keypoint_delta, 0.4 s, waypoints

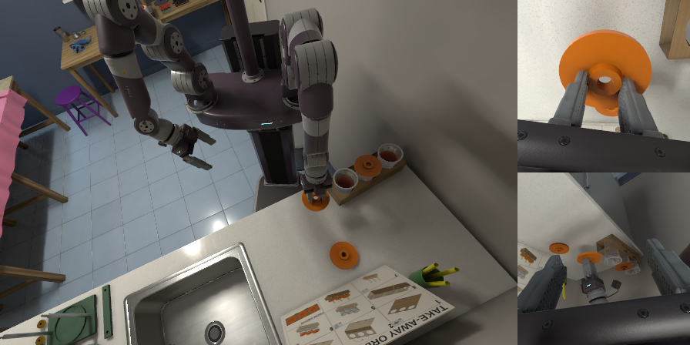R -294 652 474, 54 84 -1, 3 -1 100, 94. L 60 835 361, 1 99 -17, 98 2 19, 37. Base. Camera 998, -16 85 50, 98 18 0

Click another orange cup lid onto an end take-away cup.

R501500499499500501499500501 L544492569502499515527503498 B500500500
